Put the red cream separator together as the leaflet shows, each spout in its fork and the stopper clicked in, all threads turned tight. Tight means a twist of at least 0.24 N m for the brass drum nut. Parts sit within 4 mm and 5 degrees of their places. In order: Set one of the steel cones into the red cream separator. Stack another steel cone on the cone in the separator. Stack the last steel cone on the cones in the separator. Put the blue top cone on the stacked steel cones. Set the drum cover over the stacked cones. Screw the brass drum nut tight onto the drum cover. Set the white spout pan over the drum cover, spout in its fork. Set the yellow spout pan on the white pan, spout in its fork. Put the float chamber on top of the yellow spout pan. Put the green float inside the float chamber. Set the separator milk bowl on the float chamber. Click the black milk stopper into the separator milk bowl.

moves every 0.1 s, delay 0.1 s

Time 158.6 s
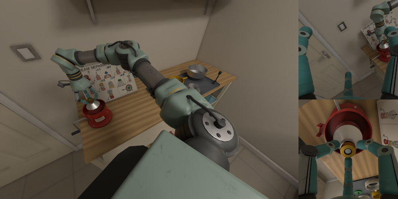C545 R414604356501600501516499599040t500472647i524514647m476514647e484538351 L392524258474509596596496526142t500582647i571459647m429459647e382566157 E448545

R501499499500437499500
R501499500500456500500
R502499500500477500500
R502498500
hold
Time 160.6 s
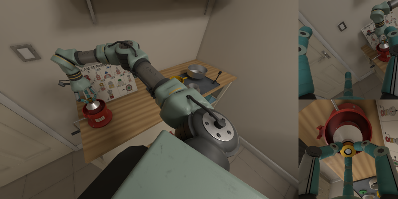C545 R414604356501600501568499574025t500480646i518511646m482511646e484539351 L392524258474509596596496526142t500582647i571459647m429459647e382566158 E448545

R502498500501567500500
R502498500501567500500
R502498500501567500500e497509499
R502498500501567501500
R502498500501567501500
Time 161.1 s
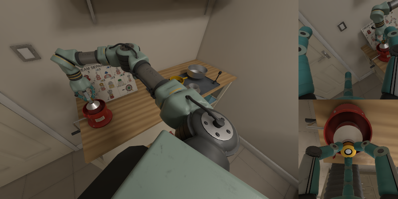C545 R414605356501600501600499492025t500480646i518510646m482511646e484542352 L392524258474509596596496526142t500582647i571459647m429459647e382566157 E448545

R502498500500567501500
R502498500500567501500
R502498500500567501500m519487488
R502498500501567500500
R502498500501567500500
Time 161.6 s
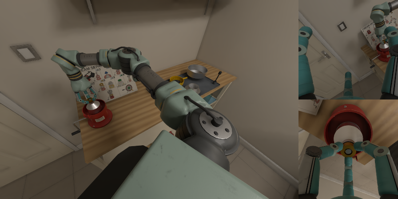C545 R414605356500600500546500411025t500480646i518511646m482511646e484546352 L392524258474509596596496526142t500582647i571459647m429459647e382566157 E448545

R501498500500567500500e494512497
R502498500500567501500
R502498500500567501500
R502498500501566501500
R502498500501566500500
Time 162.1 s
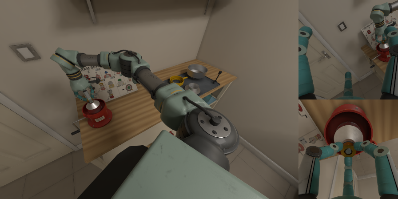C545 R414604356501600500449501414025t500480646i518511646m482510646e484549352 L392523258474509596596496526142t500582647i571459647m429459647e381566158 E448545

R501498500500567500500
R501498500500567501500
R502498500500563501500m518487489
R502497500501544501500
R501498500500523500500t500514494i484490492m515488492
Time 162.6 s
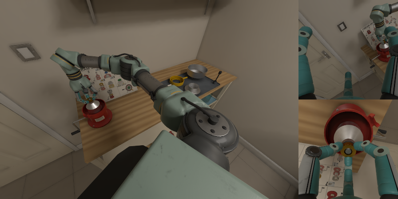C545 R414604356501600500400501494025t500480646i518510646m483510646e484553352 L392523258474509596596496526142t500582647i571459647m429459647e381566158 E448545

Ri483490491m516488491
Rt500517492i481489489m518487489
Rt500515493i484491491m515488491
Rt500509496i490494495m509492495
Rt500503499i496498499m503497499
R502498500500498500500t500499500i501500500m500501500
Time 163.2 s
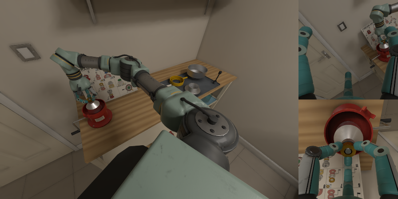C545 R414604356501600500400501506026t500478647i519510646m482510646e483554352 L392524258474509596596496526142t500582647i571459647m429459647e381566158 E448545

R502498500500497500500t500498500i502501500m498501500
R502498500500493500500t500497500i502502500m497502500
R502499500500476500500t500497500i503502500m497502500
R502499499500455500500t500496500i504502500m496502500
R502499499500440500500i503502500m497502500
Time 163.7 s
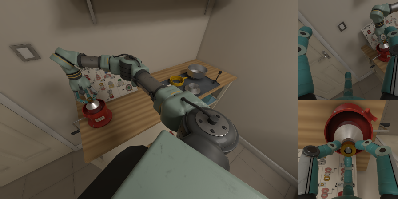C545 R414604356501600501402501480035t500474647i523513647m478513647e483552352 L392524258474509596596496526142t500582647i571459647m429459647e381566158 E448545

R502498500500435500500
R502499500500434500500e497494499
R502499500499433499500
R501499500499433499500
R501498500499433499500
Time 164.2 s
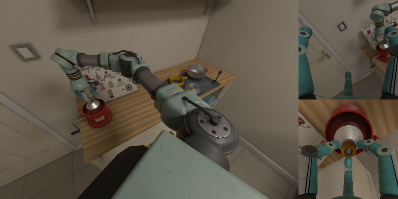C545 R414604356501600501464501407039t500472647i524514647m476514647e484548352 L392523258474509596596496526142t500582647i571459647m429459647e381565158 E448545

R501498499500433500500
R502498499500433500500
R502499499499433500500
R502499500499433500500
R502499500499433500500
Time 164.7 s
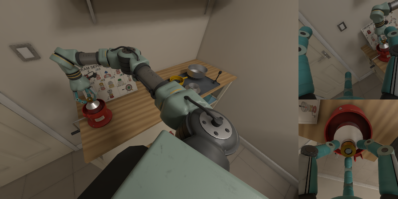C545 R414604356501600500560500420039t500472647i524514647m476514647e484544352 L392523258474509596596496526142t500582647i571459647m429459647e381565158 E448545

R502499500500433500500
R502498500500433500500
R501499500500433499500
R502499500500433499500
R501498500500433500500
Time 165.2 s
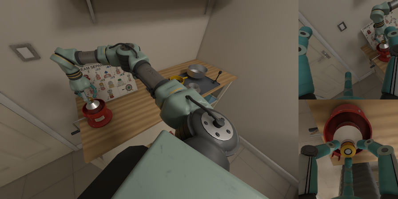C545 R414604357501600501598499519039t500472647i524514647m476514647e484540351 L392523258474509596596496526142t500582647i571459647m429459647e381565158 E448545

R502498500499433500500
R502499500499433499500
R502499500499433499500
R501499499500433500500
R501499499499433500500
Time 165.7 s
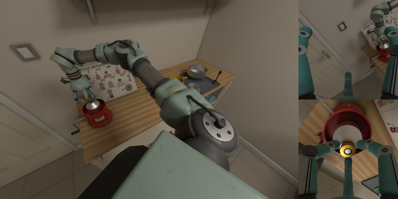C545 R414604356501600501545499589039t500472647i524514647m476514647e483537351 L392523258474509596596496526142t500582647i571459647m429459647e381565158 E448545

R502499500500433500500
R502498500499433499500
R502498500500437499500
R502498500499456500500
R502499500500477500500
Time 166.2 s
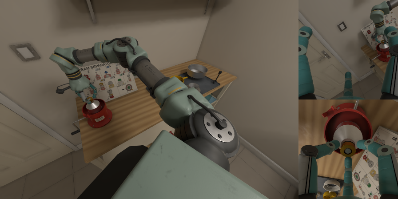C545 R414603356501600501455500589039t500472647i524514647m476514647e483535350 L392523258474509596596496526142t500582647i571459647m429459647e381565158 E448545

hold
hold
hold
R501499500500501500500t500505500i496498500m504498500
R501499500500502500500t500506500i495497500m504497500
R502499499500503500500t500506500m504497500
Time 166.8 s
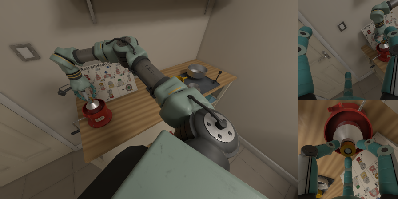C545 R414603357501600501450500586033t500476647i522513647m479512647e483535350 L392523258474509596596496526142t500582647i571459647m429459647e381565158 E448545

R502499499500503500500t500506500i495497500m504497500
R502499500500503501500t500501499i495497500m505498500
R501499500500507501500t500502499i499499499m501499499
R502499500500525501500t500509496i492495495m508495495
R502499500500545500500t500516493i484492491m515491491
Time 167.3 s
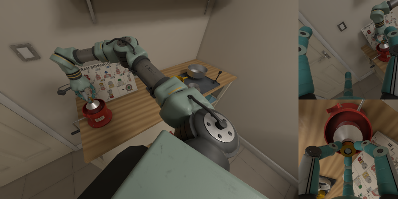C545 R414604356501600501456500590028t500478647i519510647m481511647e483535350 L392523258474509596596496526142t500582647i571459647m429459647e381565158 E448545

R502499500500559500500t500519492i479489489m520488489
R501498500501565501500
R501498500501567501500t500517492
R502498500501567501500
R502498501500567501500m519487489
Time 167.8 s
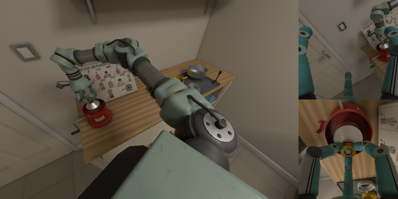C545 R414604356501600501551499586025t500480647i518510646m482511646e483537351 L392523258474509596596496526142t500582647i571459647m429459647e381565158 E448545

R502498500500567501500
R502499500501567501500
R502499500501567500500
R502499500501567500500
R502499500500567501500
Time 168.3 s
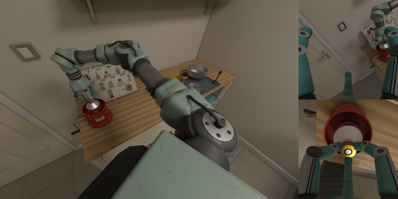C545 R414604356501600501599499512025t500480647i518510646m482511646e484539351 L392523258474509596596496526142t500582647i571459647m429459647e381565158 E448545

R502498500500567501500
R502499500500567501500
R501499499501567500500e496510498
R501499499501567500500
R501499499501567500500
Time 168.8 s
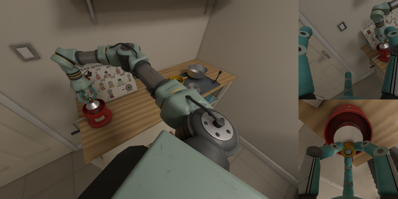C545 R414604356501600501563500422025t500480646i518510646m482511646e484542352 L392523258474509596596496526142t500582647i571459647m429459647e381565158 E448545

R501499500500566501500
R501499500500566501500
R501499500500567501500
R501499500501567501500
R501499500501567500500
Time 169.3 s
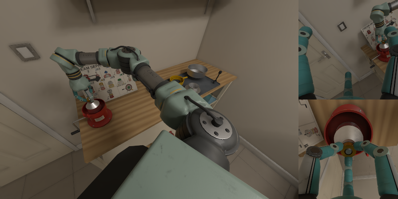C545 R414604356501600500468501405025t500480647i518510646m482511646e484545352 L392523258474509596596496526142t500582647i571459647m429459647e381565158 E448545

R501499500501567500500
R501499500500567501500
R501499500501567501500e497514499
R501499500501563501500
R501499500500544500500i479490488m517487490
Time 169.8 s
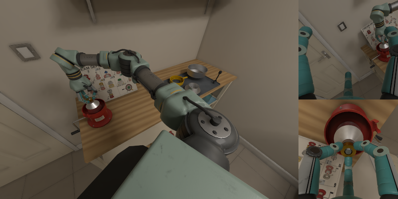C545 R414604356501600501403501477025t500480647i518510646m482511646e483550352 L392523258474509596596496526142t500582647i571459647m429459647e381565158 E448545

R501499500500523501500
hold
hold
hold
R501499500500498500500t500513494i485492492m514491492
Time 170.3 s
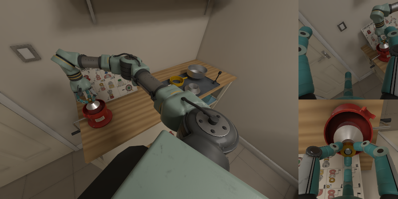C545 R414605356501600501400501507025t500479647i517510646m482510646e484552352 L392524258474509596596496526142t500582647i571459647m429459647e381566158 E448545

Rt500504498i495497498m505497498
R501499500500497500500t500499500i501500500m499500500
R501499500500493500500t500498500i502501500m498501500
R502499500500475500500t500498500i503502500m498502500
R502499500500455500500t500497500i503502500m497502500
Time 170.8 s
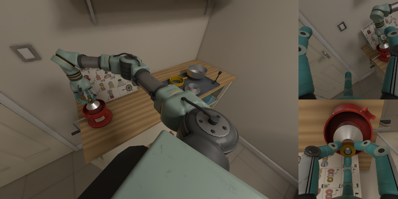C545 R414605356501600501401501488031t500476647i520512646m479511646e484551352 L392524258474509596596496526142t500582647i571459647m429459647e382566158 E448545

R502498500500440500500t500495499i504502500m497503500
R502498500500435499500i503502500
R502498500500433499500t500498500m498502500
R501499499499433499500
R501499499499433499500
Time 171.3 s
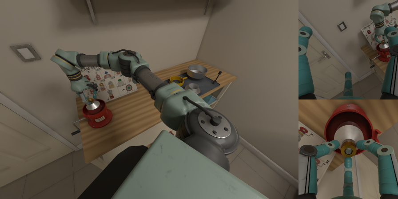C545 R414605356501600501446501416039t500472647i524514646m476514646e484547352 L392524258474509596596496526142t500582647i571459647m429459647e382566158 E448545

R501499499499433500500
R502499500499433500500
R502498500500433500500
R502498500500433500500
R502498499500433500500
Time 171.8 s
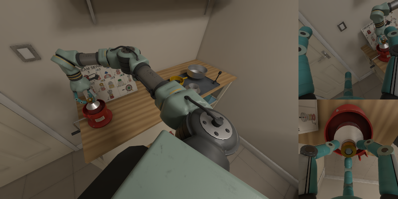C545 R414605356501600501543500410040t500472647i524514646m476514646e484543352 L392524258474509596596496526142t500582647i571459647m429459647e382566157 E448545

R502499500499433499500
R502499500499433499500
R501499500500433500500
R501498500500433500500
R502499499500433500500e497500498
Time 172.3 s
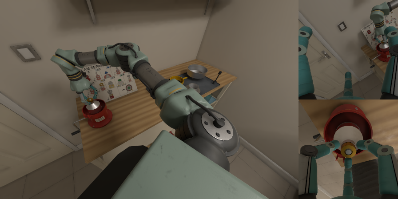C545 R414605356501600501599499489040t500472647i524514646m476514646e484540351 L392524258474509596596496526142t500582647i571459647m429459647e382566157 E448545

R502499500499433499500
R502499500499433499500
R501498500499433500500
R502498500500433500500
R502499499500433500500
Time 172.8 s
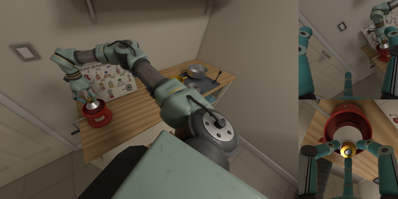C545 R413604356501600501562499578040t500472647i524514646m476514646e483537351 L392523258474509596596496526142t500582647i571459647m429459647e381565158 E448545

R502499500500433499500
R502499500499433499500
R502499500499433499500
R502498500499437500500
R501499500500456500500
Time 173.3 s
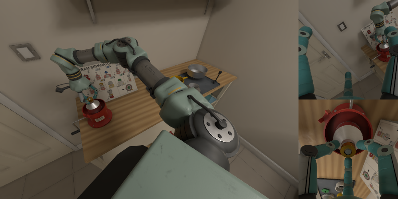C545 R414604356501600501460500592040t500472647i524514646m476514646e483535350 L392523258474509596596496526142t500582647i571459647m429459647e381565158 E448545

R502499500500477500500
hold
hold
hold
R502499499500502500500t500505500i497498500m503498500
